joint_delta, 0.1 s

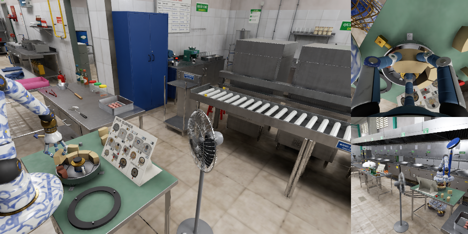R joints -82 18 -26 128 14 37 18, 239 301 154, 0 1 -100, 88 48 0, 42, tips 0 -27 145, 22 13 145, -30 16 147. Torso joints 593. Base. Camera 275 -875 880, 50 74 -44, 84 -55 3

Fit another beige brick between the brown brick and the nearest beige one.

R498505501499495497497485t500505498i493500498m512492496 B500500500
